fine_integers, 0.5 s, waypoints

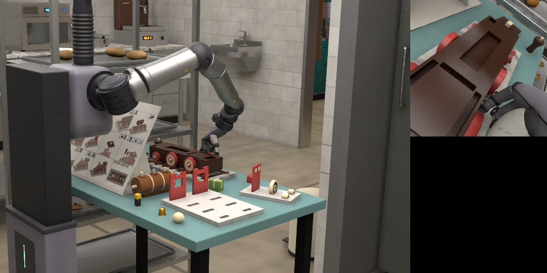R 484 -102 53, -27 -24 -93, -5 97 -24, 30, tips 11 9 104, 13 66 106, 5 38 53, -9 36 47. Base. Camera -942 -1682 615, 65 73 -22, 75 -66 2
48380,-10200,5313,302,-28439,3533,2996,1126,925,10443,1253,6559,10554,537,3802,5294,-905,3579,4713,0,0,0

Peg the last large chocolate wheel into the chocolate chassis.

48392,-10283,5266,316,-28414,3533,3997,1222,118,10439,1252,7566,10555,537,3802,5394,-905,3479,4813,-17,-8,-1
